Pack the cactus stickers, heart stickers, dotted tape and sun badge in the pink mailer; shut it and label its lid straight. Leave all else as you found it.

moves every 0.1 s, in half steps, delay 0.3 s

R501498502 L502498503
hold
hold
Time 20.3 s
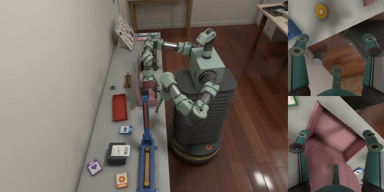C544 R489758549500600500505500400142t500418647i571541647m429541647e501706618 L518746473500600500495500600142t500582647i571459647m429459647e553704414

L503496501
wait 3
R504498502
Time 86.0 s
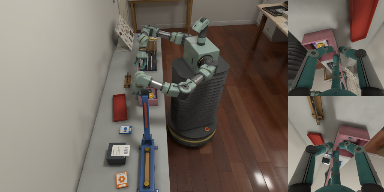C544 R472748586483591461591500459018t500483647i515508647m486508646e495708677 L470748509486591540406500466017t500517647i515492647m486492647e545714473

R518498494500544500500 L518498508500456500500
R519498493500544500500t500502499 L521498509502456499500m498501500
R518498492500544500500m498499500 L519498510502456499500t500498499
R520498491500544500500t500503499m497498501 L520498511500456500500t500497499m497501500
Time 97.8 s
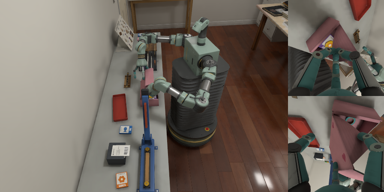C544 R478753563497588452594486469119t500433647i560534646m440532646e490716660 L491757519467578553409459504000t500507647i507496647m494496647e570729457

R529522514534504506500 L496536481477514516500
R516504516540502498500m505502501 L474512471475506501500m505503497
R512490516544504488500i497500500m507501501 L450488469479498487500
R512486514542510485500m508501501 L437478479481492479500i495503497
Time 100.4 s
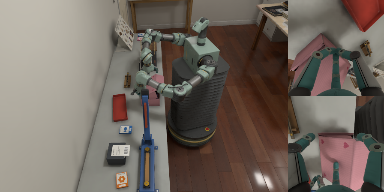C544 R492754568508596526584508446119t500433647i558534647m441534646e498691622 L469767528486594531403480515000t500507647i507496647m494496647e540722478

R532494488508548514500 L487524618493494476500i495503497
R530506492500544521500m500501501 L499524607494492478500
R522516494494536526500 L508522590495492480500
R512520493490518527500 L518520568496494481500
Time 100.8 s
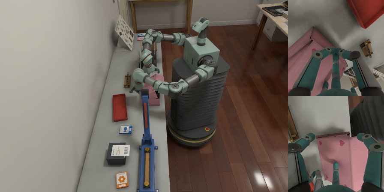C544 R494752566511594531577512437119t500433647i558534647m441534646e500691617 L467769537492595530402487513000t500507647i507496647m494496647e531722488

R504518491488502528500 L524516546498498485500
R500514488489486529500m501501500 L520508523
R497508488493478532500 L512502509
R496506486499474535500m501501500
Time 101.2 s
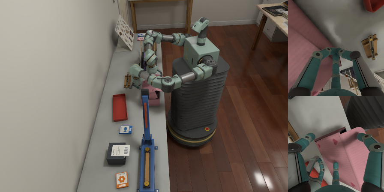C544 R499754564507596528556520420119t500433647i558534647m440534647e499692618 L467774555504596526400502509000t500507647i507496647m494496647e523723502

R493506488504474535500 Li495502498
R489506488508474534500i497501501m500499500 Lt500496498
R486506487511472535500i496501501m500499500 L503498501502500499500
R483508487515472533500i494500501 Lt500496498
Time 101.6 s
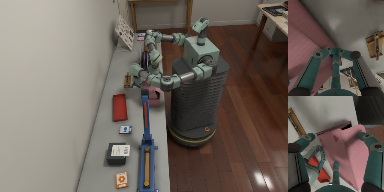C544 R497756561483596522559528424120t500433647i561533646m441534647e500691617 L470775560509596526401507509000t500508647i507497646m494496646e522723504

R484508488514472531500 L503498501501500497500
R490514494504478523500i492498502 L503500501501500497500t500497498
R498522501491486512500i491497502 Li496501498m505502498
R505530509479498496500i491495502 L503500501502500499500
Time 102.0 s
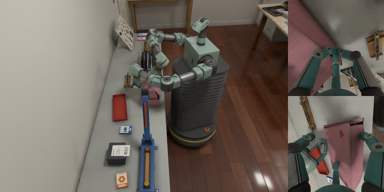C544 R495757559460589524563545437122t500433647i563536646m441534647e504687611 L470775560509596526401507509000t500508647i507498647m494496646e522723504

R510534513474508483500i491495502 Li496500498
R513532515475518473500i491495502m501503500
R515530514479522468500i492495502m503504500 L501498502
R515524510484526465500i492495502m505503500 L498494504500500504500
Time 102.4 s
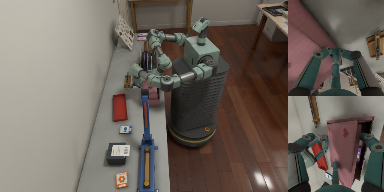C544 R494761558451585517565549442121t500433647i561537646m440531647e503688611 L470775560511596527401508509000t500508647i507498647m494496647e522723505

R514522504487526466500m507503501 L493486504498498508500
R512518500490524467500m509502502 L490476503499498510500
R510516501492520470500i497497501m510502502 L489464502499498510500e498492501
R510516501497516471500i500499500m510501502e491528512 L494460501501498509500e499488503
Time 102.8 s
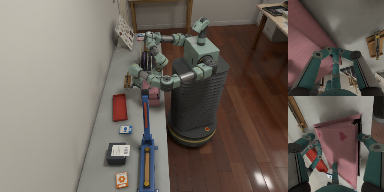C544 R497766559468594509563528428122t500433647i557535647m435533645e496697620 L470775560510596527401508509000t500508646i507497647m494496647e522723504

R510516501501514474500i505502499m510500502e492540502 L497458502500498507500
R509514499505512476500i506503499m510499502 L498458501499500505500
R507510500506510478500m509498502 L498460501499500505500
R504506500505506485500m508497501 L499472503
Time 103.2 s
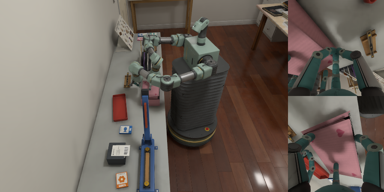C544 R498769559487599505557512418117t500433647i552531648m439536646e493704624 L467770560504596526400502508000t500508646i507497647m494496647e522721504

hold
Ri501500499m505496501
R505502504
Rm503496501
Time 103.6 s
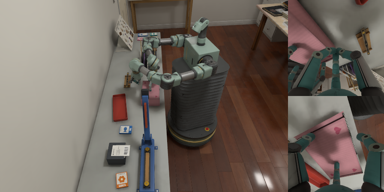C544 R499771558499600507552506415118t500433647i558533647m443536647e493709624 L467764560501597526400499508000t500508646i507497647m494496647e522717504

R503498505 Lt500496498
R503474505m503496501
R502450511502502499500t500501500i498499500m502497500
R498438533500510500500t500505500i493496501m504496500
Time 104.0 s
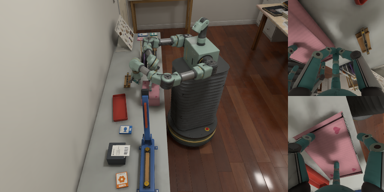C544 R500771558499600507552506415118t500433647i559533646m444535647e493709624 L467764560501597526400499508000t500508646i507497647m494496647e522717504

R495446563499518498500t500509500i489494501m507495500
R490462594499528498500t500501500i498499500m500499500
R485474615496532498500t500503500i496498500m504498500 L505494501
R483482623497536499500t500499500i501501500m498501500 L523476496497502499500
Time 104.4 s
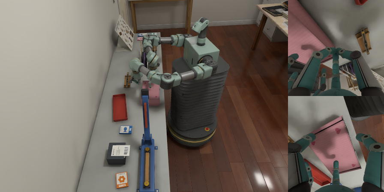C544 R499763561500600508549507413109t500436647i555531647m448530647e493705625 L467764560501597526400499508000t500508646i507497647m494496647e522717504

R482484624497536499500t500501500i497498500m503499500 L547458489496506500500
R479484623499536498500t500505500i491495499m508495499 L578450478492510502500t500498499i498500498m502501498
R475482625499534498500t500506500i497498500m503499500 L601454471488514503500t500503499i502498499m498499499
R470482624497534499500t500505500i499500500 L607460468487514501500t500507500i505496500m494497500
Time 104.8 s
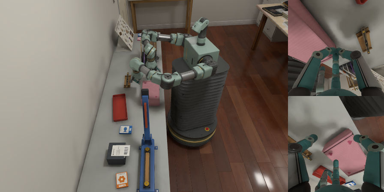C544 R496759581502600505531504405102t500439647i551529647m450529647e491703645 L469762560501597525400499508000t500508646i507497647m494496647e523716503

R466484621497534499500t500502500i497498500m503498500 L597466472487516501500
R462484621497534499500t500504500i491495499m509495499 L583470475487516501500t500506501i506496501m494496501
R459484621499534498500i497498500m503498500 L575472478487516501500t500505500i505497500m495497500
R456484620497534499500t500504500 L581470476487516501500t500504500i505498500m495498500
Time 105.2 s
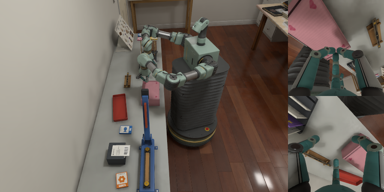C544 R491756604504600503509502400092t500444647i547527647m454527647e494704669 L485754554501598518401498516007t500512646i510494646m491494646e529710493

R454484617497534499500t500504500i499500500m499500500 L591466473485516502500t500504500i504498500m496498500
R451484616497532499500t500504500i499499500m501499500 L605464469483518503500t500503500i503498500m496498500e535468468
R448484613499532498500t500505500i496498500m503498500 L608464470483518503500m498499500
R446486614499532498500t500505500 L578476478i501500500
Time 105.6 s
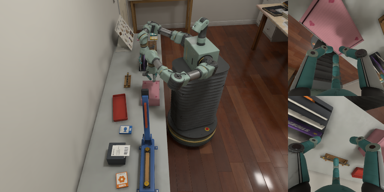C544 R483754626505600499488500401083t500448647i542524647m458524647e502704690 L500749550501600509404499526020t500518646i516491646m485491647e535704486

R445484613498532501500t500502500i496498500m504498500 L539488487495506499500
R442486612498532501500t500506499i492495499m509495498
R445486605500530500500t500502500i499499500m502499500
R463490572500520500500t500506499i494497499m506497499
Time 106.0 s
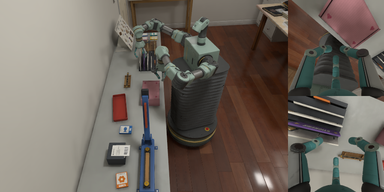C544 R474751647506600496468499405074t500454647i539523647m461523647e511705703 L516743545499600501406499535025t500521646i518490646m482490647e541698481

R487492533t500501500i502501500m498501500
Rm498501500
hold
hold
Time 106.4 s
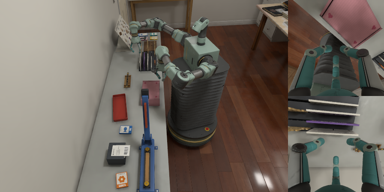C544 R465749664506600494453498412065t500458646i535520646m466520646e516705709 L516743545501600500407501536025t500521646i518490646m482490647e542698481

hold
hold
R502496496
R503496494
hold
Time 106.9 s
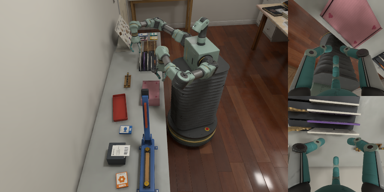C544 R465749664505600495453498412067t500458646i536521646m464521646e516705710 L516743545501600500407501536025t500521646i518490646m482490647e542698481

hold
hold
hold
B500503500
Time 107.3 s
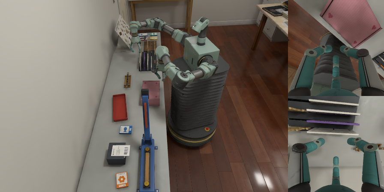C544 R465749664505600495453498412067t500458646i536521646m464521646e516705709 L516743545501600500407501536025t500521646i518490646m482490647e542698481

B499511500
L504498495 B498521500
R506492490 B496532499
B495541499
B495549499
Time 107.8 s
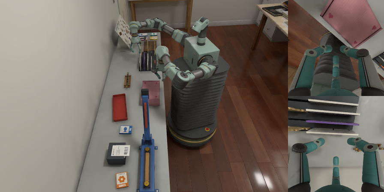C544 R465750663505600494453497412067t500458646i536521646m464521646e517705708 L517743544501600500407501536025t500521646i518490646m482490647e542698479

B494555500
B493561499
B493565499
B493568499
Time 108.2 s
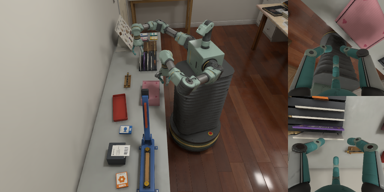C544 R471749647505600495452498412067t500458646i536521646m464521646e522704692 L523743527501600500407501536025t500521646i518490646m482490647e548698463

B493569499
B492569499
B493567499
B493563499
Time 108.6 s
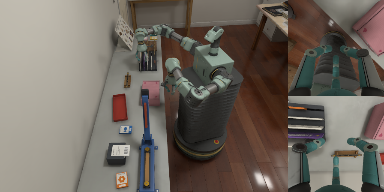C544 R480749621505600495452498412067t500458646i536521646m464521646e532705667 L531743502501600500407501536025t500521646i518490646m482490647e557698438

B494558499
B494552499
B495544499
B496535500
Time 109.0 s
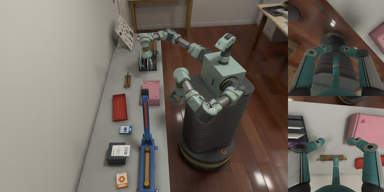C544 R490749594505600495452498412067t500458646i536521646m464521646e542705640 L541743475501600500407500536025t500521646i518490646m482490647e565698411

B497526500
B498516500
hold
hold
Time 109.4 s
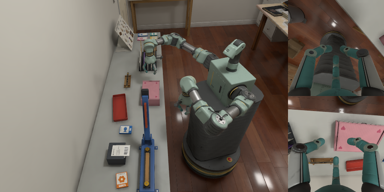C544 R496749577505600495452498412067t500458646i536521646m464521646e549705622 L547744458501600501407500537025t500521646i518490646m482490647e572698393

R501500513i499500500 L499492503498502501500i500499500m499500500 B500500500
R501504546498506501500t500502500i498499500m502499500 L486468483501514506500
R502506584497510502500t500505499i493496499m507496499 L472442459504526514500t500501500i501499500
R503510614495514503500t500505500i496498500m504498500 L460422447505536520500
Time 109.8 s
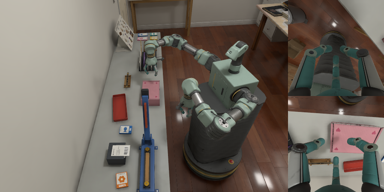C544 R498749572505600495452498412067t500458646i536521646m464521646e550705618 L549743453501600500407501537025t500521646i518490646m482490647e573698389

R502510619493514504500t500502500 L458416448503540521500t500501500m499499500
R501508585t500505499i494497499m506497499 L455416450503540521500
Rt500504501i497498501m503498501 L451418447503538521500t500501500i501500500m499499500
R501498506i497498501m503498501 L447422448503538521500
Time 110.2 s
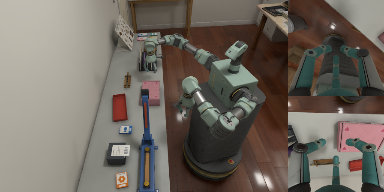C544 R498750585504600492447496415058t500462646i532518646m468518646e556707624 L544735448494600502413494549027t500521646i519489646m482490647e578693386

Rt500503501i497498501m503498501 L441428446503538521500
Rt500502499i497498499m503498499 L434432450505534520500
Rt500506498i492495497m508495497 L426434452508526521500
Rt500502499i497498499m503498499 L415438452512512521500
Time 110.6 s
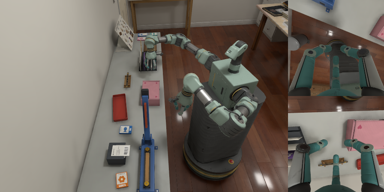C544 R497752596502599490444493417050t500467647i529517647m471517647e560709627 L534720439482598507429482568029t500522646i519489646m481489647e586686382

Rt500505499i495497499m506497499 L403444452515498519500
Rt500499502i503502502m497502502 L394452453517492518500
Rt500498501 L388458454519490517500
L386462455519488517500
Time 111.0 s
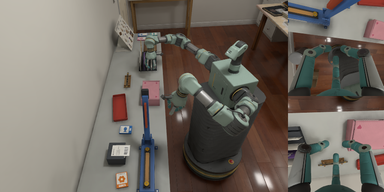C544 R498752596502600490444493417038t500471645i523513645m477513645e560709627 L520708430472595516444471578029t500523646i520489646m481489647e588683383

Rt500499500m498501500 L385466458519488517500
L392476461519488517500
L397486465520488519500
L402512467516492521500
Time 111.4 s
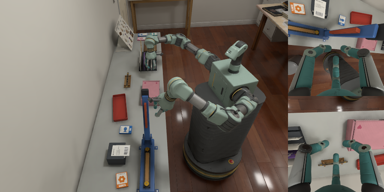C544 R498752596502600490444493417041t500470647i525514647m476514647e560709627 L502701423463590524444458571029t500523646i520489646m481489647e580683389

L406542465510498522500t500501500i501499500m499500500
L419576468501506525500
L442602476492514526500t500501500
L465618483487518526500t500501500m499499500
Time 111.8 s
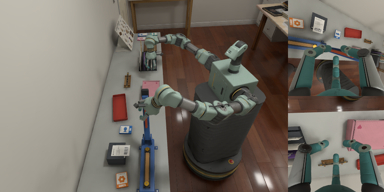C544 R498752596502600490444493417043t500470647i525515647m474515646e560709627 L479698416451581532445443561029t500523646i520489646m481489647e570684401

L483624487487518521500i501499500m499499500
L491626492487516521500t500501500m499499500
L493626495488516519500t500501500
L491628496486516520500t500501500i501500500m499499500
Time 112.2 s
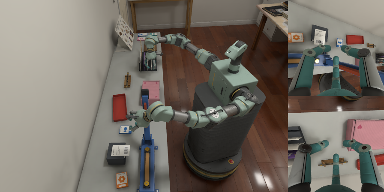C544 R497752596502599490444493417043t500470647i525515647m474515646e560709627 L466714411442574534458437566031t500524646i520488646m480488647e566697399

L491628496488516519500t500501500i501500500
L492630493488516519500t500502500i501499500m499499500
L492628493489516520500t500501500i501499500e503598498
L496598493490514515500m499500500e503578505
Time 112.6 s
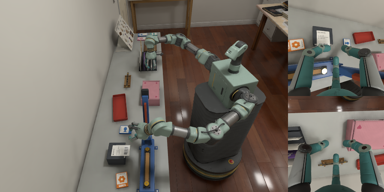C544 R498752596502599490444493417043t500470647i525515647m474515646e560709627 L463738410437570534473439575034t500525646i521487647m479487647e569715389

L498554497494508510500
hold
L503498501
hold
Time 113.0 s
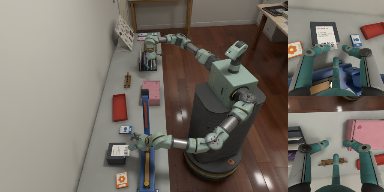C544 R498752596502599490444493417043t500470647i525515647m474515646e560709627 L461761409433565536488443581036t500526646i522487647m478487647e571732387

hold
hold
L492510498
L482520497500502500500
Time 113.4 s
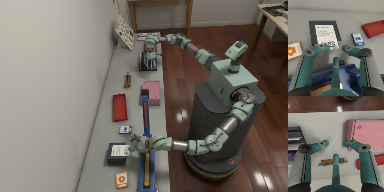C544 R498752596502599490444493417043t500470647i525515647m474515646e560709627 L461763409432564536490443582036t500526646i523487647m477487647e571734387

L476528498
L476528498
L478526499
L481522499
L481520499
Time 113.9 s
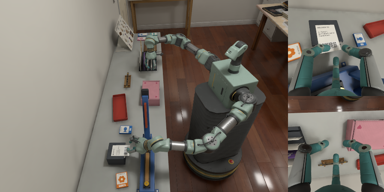C544 R498752596502600490444493417043t500470647i525515647m474515646e560709627 L458766408432564537491443582036t500526646i523487647m477487647e568734390

L484520500
hold
L500504500
hold
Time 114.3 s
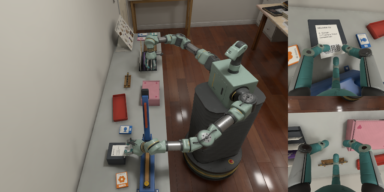C544 R498752596502600490444493417043t500470647i525515647m474515646e560709627 L454771408432564537491443582036t500526646i523487647m477487647e563735397

Lt500496500i497502500m504502500
Li496503500m505503500
Lt500496500i496503500
Lt500496500i496503500m505503500
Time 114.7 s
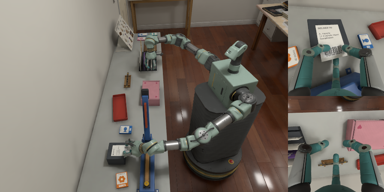C544 R498752596502599490444493417043t500470647i525515647m474515646e560709627 L451773408432564537491443582036t500526646i523487647m477487647e561735401

Lt500496500i496502500m505503500
Lt500496500i495502500m505503500
Lt500496500i495502500m505503500
Lt500496501i495502500m505503500
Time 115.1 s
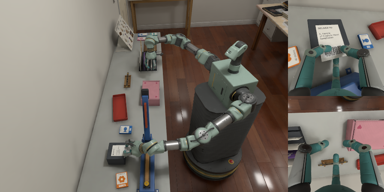C544 R498752596502599490444493417043t500470647i525515647m474515646e560709627 L451773408432564537491443582026t500521646i518490647m482490647e561735401

Lt500496500i494502499m506503499
Lt500495500i494502499m507503499
Lt500494500i493502499m507503499
Lt500495500m502500499
